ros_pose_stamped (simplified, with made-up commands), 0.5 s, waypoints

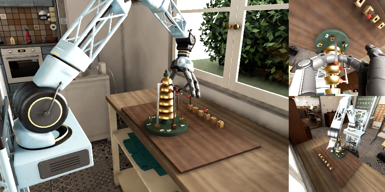R 697 153 171, -30 -22 -93, 43 -90 8, 1, tips 0 -15 157, 30 95 176, 0 10 159, -30 95 177. Base. Camera 41 -703 529, 45 83 -33, 88 -48 -2
pose: {position: {x: 0.6969, y: 0.1528, z: 0.1710}, orientation: {x: 0.959, y: 0.209, z: -0.175, w: 0.079}}
gripper: {position: 0.0012}
thumb: {thumb_x: 0.0000, thumb_y: -0.0149, thumb_z: 0.1572}
index: {index_x: 0.0303, index_y: 0.0949, index_z: 0.1762}
middle: {middle_x: 0.0000, middle_y: 0.0096, middle_z: 0.1592}
ring: {ring_x: -0.0303, ring_y: 0.0948, ring_z: 0.1766}
base: {forward: 0.0000, left: 0.0000, turn_left: 0.000}

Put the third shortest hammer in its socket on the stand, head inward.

pose: {position: {x: 0.6724, y: 0.1561, z: 0.1580}, orientation: {x: 0.959, y: 0.209, z: -0.176, w: 0.079}}
gripper: {position: 0.0000}
thumb: {thumb_x: 0.0000, thumb_y: -0.0072, thumb_z: 0.1533}
index: {index_x: 0.0303, index_y: 0.0948, index_z: 0.1763}
middle: {middle_x: 0.0000, middle_y: -0.0031, middle_z: 0.1522}
ring: {ring_x: -0.0303, ring_y: 0.0951, ring_z: 0.1759}
base: {forward: -0.0001, left: 0.0000, turn_left: 0.000}
